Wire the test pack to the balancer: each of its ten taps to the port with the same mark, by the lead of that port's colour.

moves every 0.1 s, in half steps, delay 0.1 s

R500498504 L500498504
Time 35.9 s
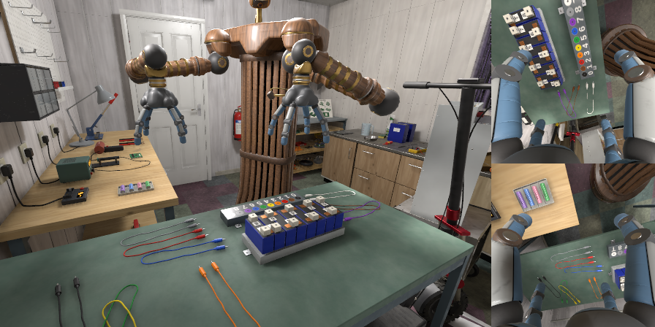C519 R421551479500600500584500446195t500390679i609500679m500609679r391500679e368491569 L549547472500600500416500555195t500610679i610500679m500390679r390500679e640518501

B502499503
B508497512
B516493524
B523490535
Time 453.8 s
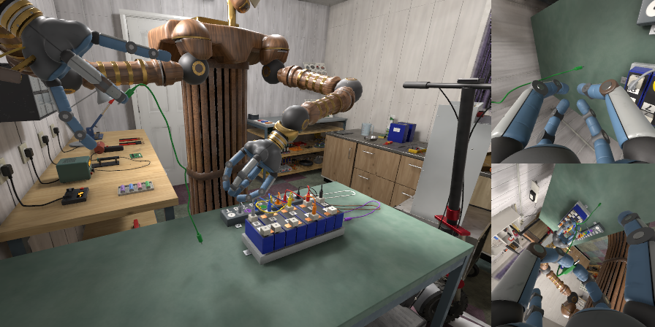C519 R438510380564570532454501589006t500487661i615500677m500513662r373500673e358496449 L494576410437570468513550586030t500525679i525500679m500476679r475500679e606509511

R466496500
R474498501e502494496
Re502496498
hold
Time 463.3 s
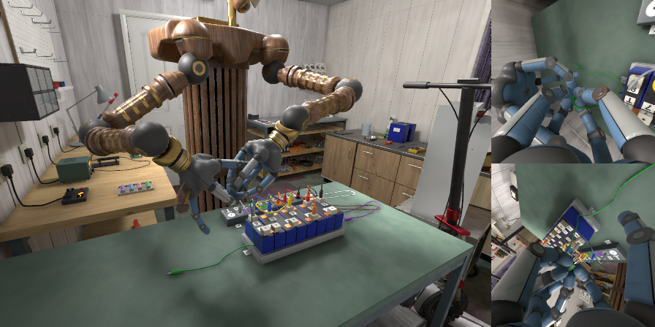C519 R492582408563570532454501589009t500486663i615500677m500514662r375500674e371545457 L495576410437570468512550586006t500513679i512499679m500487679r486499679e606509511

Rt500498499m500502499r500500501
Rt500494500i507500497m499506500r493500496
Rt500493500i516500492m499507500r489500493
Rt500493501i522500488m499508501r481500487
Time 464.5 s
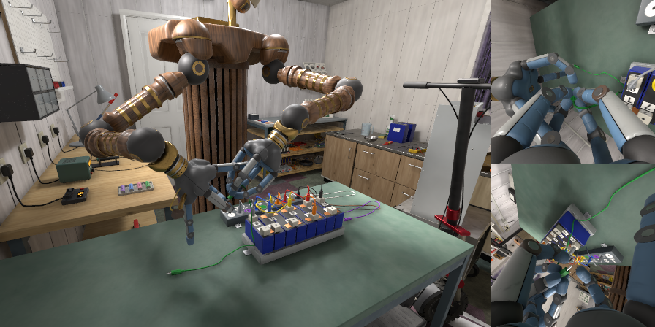C519 R488586406563571531454501589024t500478663i646500658m500522663r353501657e371546458 L494576410437571468513550586006t500513679i512499679m500487679r486499679e606508511

R443502475r497500497e488488507
R430466469r505500505e478468499
R424442467e476458493
R426440467498500504500r506500506e475452489
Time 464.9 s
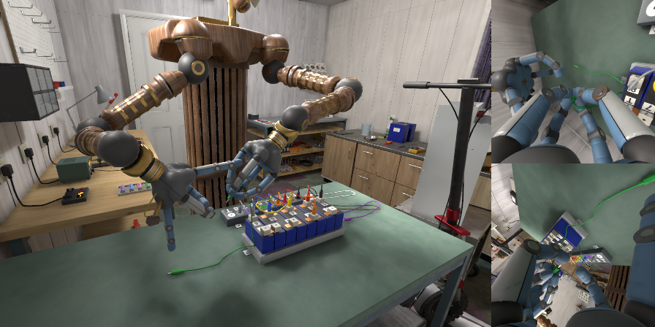C519 R475584399564570532454501589024t500478663i646500658m500522663r349500653e367543460 L494576410437571468513550586006t500513679i512500679m500487679r486500679e606509511

R434478469493504524500
R447528474486510549500
R459566478481514561500
R465586482477514563500e504448460
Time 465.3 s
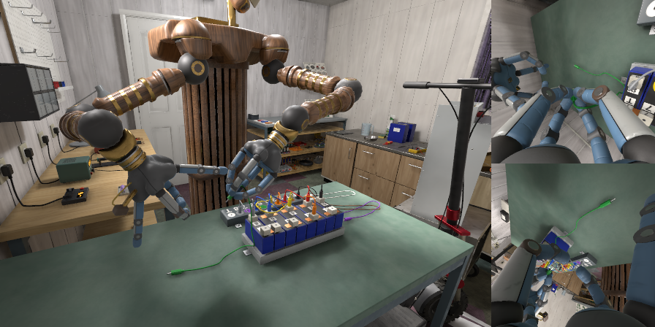C519 R460584392546586523459498591024t500478663i646500658m500522663r353500657e362532457 L494576410437571468513550586006t500513679i512500679m500487679r486500679e606509511

R469586483477514559500e514456455
R473576485478514551500
R480558491482510539500
R488538497485506527500
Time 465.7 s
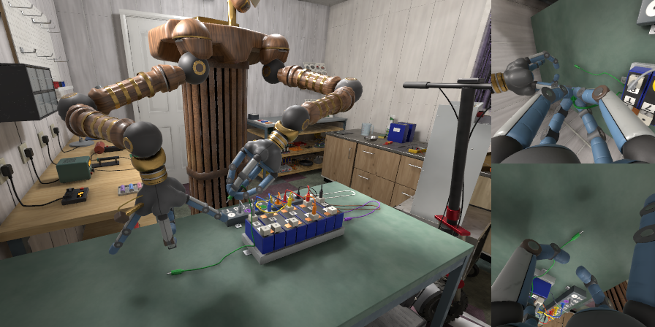C519 R453603387510599505470498595024t500478663i646500658m500522663r354500657e364523450 L494576410437570468513550586006t500513679i512500679m500487679r486500679e606509511

R494518500491502514500 Li472504481
hold
R500498504500500502500
hold
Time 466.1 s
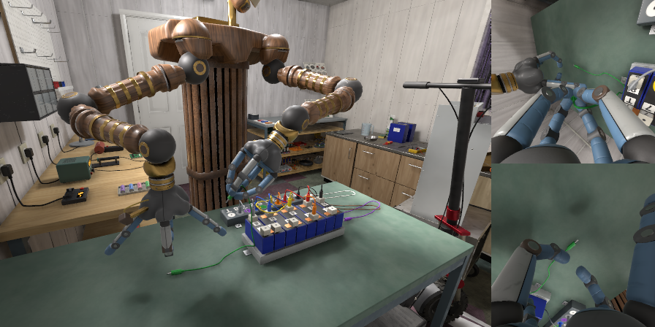C519 R451607386501600499472501596024t500478663i646500658m500522663r354500657e366522447 L494576410437570468513550586006t500513679i512500679m500487679r486500679e606509511

R502504502
R502530504
R500556504500502500500
R500566504
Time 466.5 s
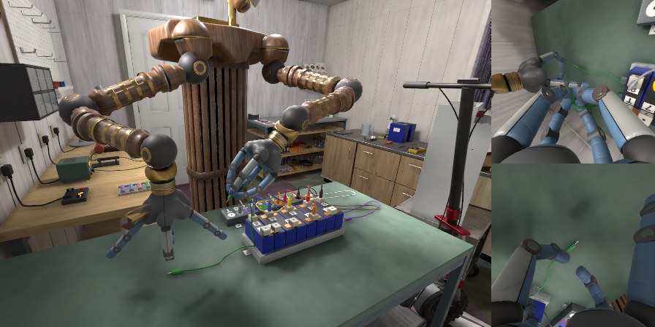C519 R451611386500600500472500596024t500478663i646500658m500522663r354500657e367523447 L494576410437570468513550586006t500513679i512500679m500487679r486500679e606509511

R502566504
R500558504
R500548504
R500532502
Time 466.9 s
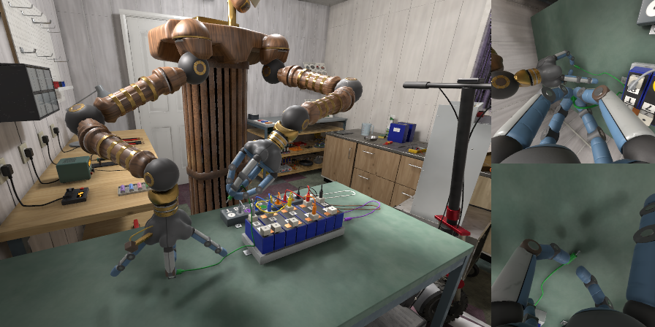C519 R451626386500600500473500596024t500478663i646500658m500522663r354500657e370531448 L494576410437571468513550586006t500513679i512500679m500487679r486500679e606509511

R500522502
R500516504
R500514504
R500508502
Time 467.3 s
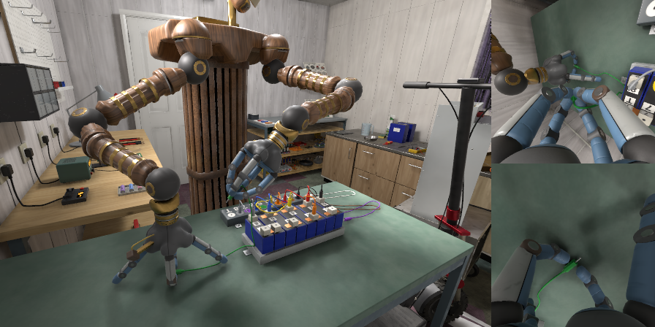C519 R451631386500600500473500596024t500478663i646500658m500522663r354500657e371534448 L494576410437570468513550586006t500513679i512500679m500487679r486500679e606509511

hold
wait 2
R498500502500502500500t500504501m500496501 Li473504481m499527481r529504481
R496500502500506500500
Rt500504500m500496500
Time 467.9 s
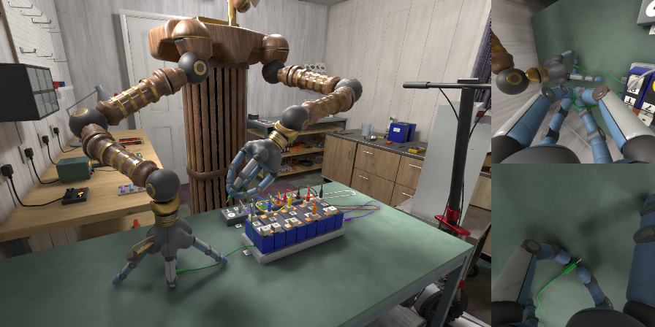C519 R451632386500600500473500596022t500479662i646500658m500521662r354500657e371535449 L494576410437570468513550586006t500513679i512500679m500487679r486500679e606509511

Rt500505500m500495500
Rt500505500m500495500
R500500502
Rt500500499m500498499
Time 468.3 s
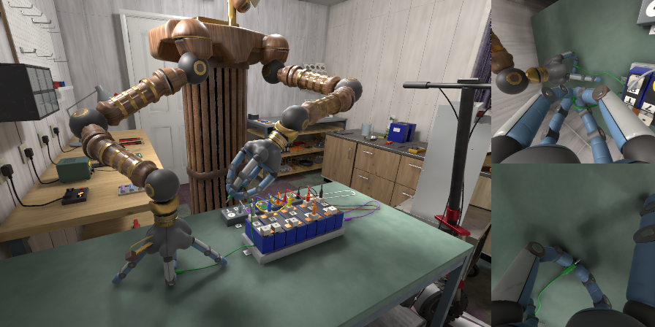C519 R451632386500600500475500597010t500486662i646500658m500515662r354500657e371535449 L494576410437570468513550586006t500513679i512500679m500487679r486500679e606509511

Rt500504496i497500502m500493494r504500503
Rt500508494i493500506m500487490r507500506
Rt500509493i492500507m500486489r508500506
Ri492500506m500487490r508500506
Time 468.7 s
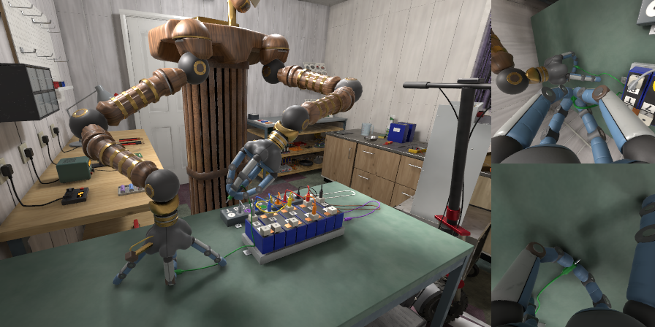C519 R451632386500600500475500597007t500487661i643500660m500514661r357500660e371535449 L494576410437570468513550586006t500513679i512500679m500487679r486500679e606509511

Rt500508494i492500506m500487491r508500506
R500494502i492500506r508500506 L502496504500498500500
R500474502i492500506r508500506 L510490504508492498500
R500448504i492500506m500487490r508500505 L522482505520484495500
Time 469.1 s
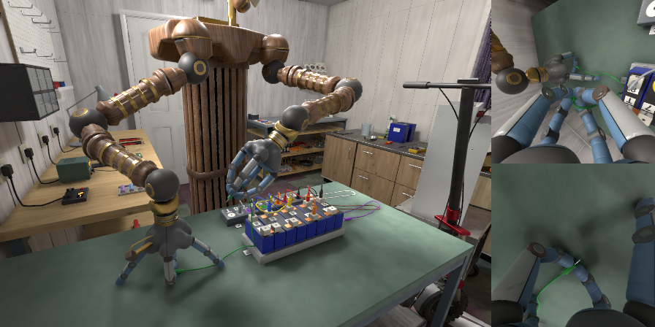C519 R451631386500600500475500597006t500487661i637500665m500513661r363500665e371535449 L494576410437570468512550586006t500513679i512500679m500487679r486500679e606509511

R504428510504496498500i492500505r508500505 L532472506530474495500
R513418519508492494500r508500505 L541466510534466492500
R521404531514486489500r508500505 L545464510536462490500e493424488
R528394539517480483500i496500502r509500505 L544466508537458488500e485424485
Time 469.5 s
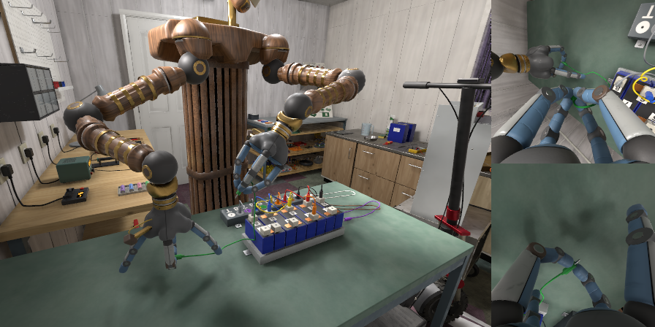C519 R452617388502600502472498596006t500487661i627500672m500513661r373500672e368528448 L502571411445579472496532595006t500513679i512500679m500487679r486500679e607497510

R530390543519478481500i495500502r506499503e496486494 L544468508535458488500e479432483
R530390545519478481500e493466488 L544474508535456488500t499480487i473504482m499526482e475440487
R532388543519478479500i495500502r503500501e493452484 L552478508531454487500
R534388544519478477500i494500502r503500501 L558484509529454485500
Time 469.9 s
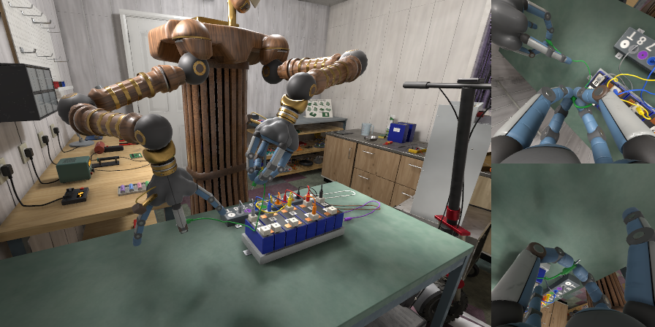C519 R458594397513598516457491590006t500487661i621500674m500513661r381500676e365521448 L512565413460589479466506594006t500513679i512500679m500487679r486500679e605481507

R538394550519478475500 L560494509527452483500
R543402558519478475500e506496492 L556504509525452483500
R551422572519478473500e510512494 L553516510523452481500
R562442583517478471500e512528497 L548520508521450481500
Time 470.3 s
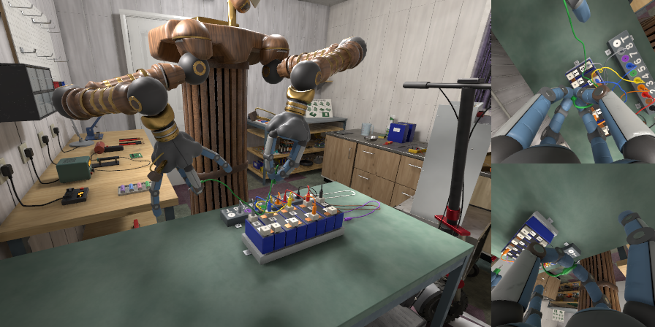C519 R467571408525591532441489580006t500487661i616500676m500513661r384500677e364516446 L526564415476596488434493575006t500513679i512500679m500487679r486500679e601471506

R568464593517480471500e516546501 L542526506519450479500
R571480597515482471500e520558505 L540530506515452479500
R569490595513482473500e522562507 L536540506511460481500
R562492587513484475500e522558507 L530548507507470486500
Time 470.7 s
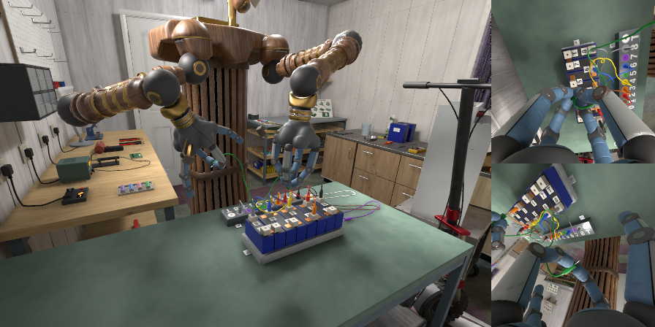C519 R481562428537581546427494569006t500487661i615500677m500513661r384500677e366524448 L536571416493600497410495544006t500513679i512500679m500487679r486500679e594468502

R549494568511490479500e520548507 L516550507504484492500
R536496546507494486500 L506544506
R519498525 L500524504
hold
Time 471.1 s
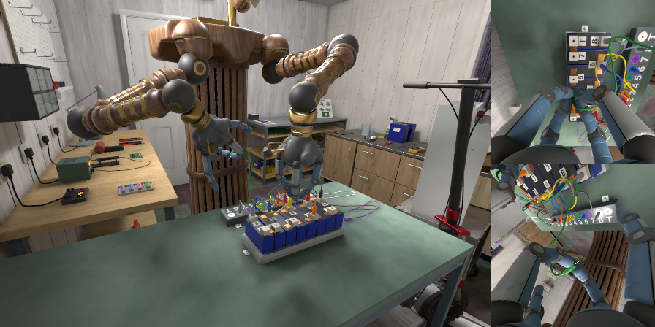C519 R491560443543572555421500562006t500487661i615500677m500513661r384500677e370533449 L541581417500600501405500530006t500513679i512500679m500487679r486500679e591472500

R500498504500500498500 L498498502
hold
R500498504 L500498504
hold
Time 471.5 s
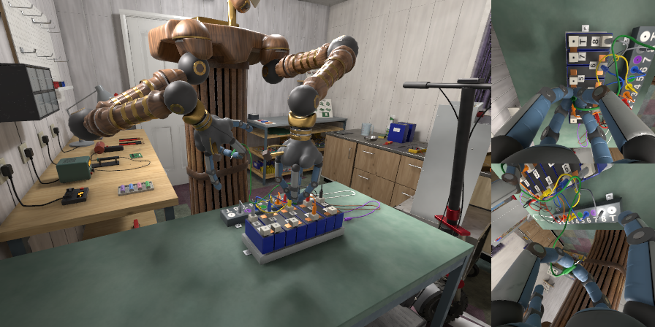C519 R492560444544571555421501561006t500487661i615500677m500513661r384500677e370534450 L540582417500600500405500531006t500513679i512500679m500487679r486500679e591473500

L502506504
L500520504498500500500e492510494
L500530502
L500532502
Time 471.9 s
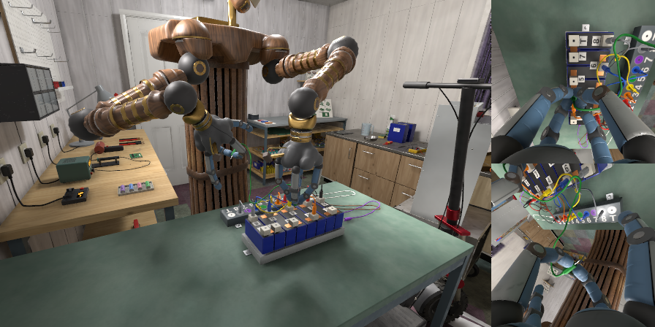C519 R492560444544571555421501561006t500487661i615500677m500513661r384500677e370535450 L541585417500600500405500531006t500513679i512500679m500487679r486500679e591473499

L502530504
L502526504
L502518504
L500512504
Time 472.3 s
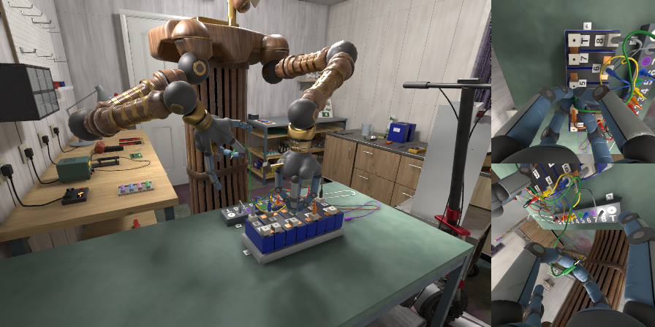C519 R492560444544571555421501561006t500487661i615500677m500513661r384500677e370535450 L541592417500600500405500531006t500513679i512500679m500487679r486500679e590478499

L500510504t499480487i473505482m499525483r529504481
L498508504
L500506502
hold
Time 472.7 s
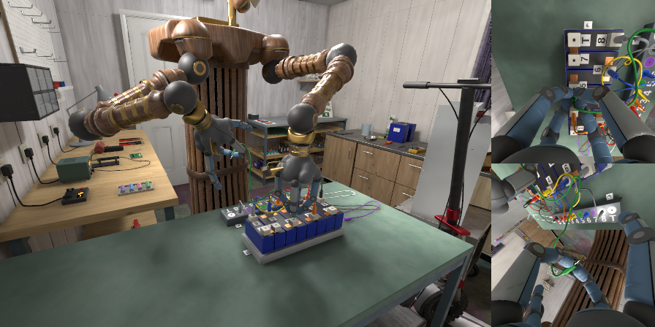C519 R492560444544571555421501561006t500487661i615500677m500513661r384500677e370535450 L541594417500600500405500531006t500513679i512500679m500487679r486500679e590480498

hold
hold
L500506504
L500512506
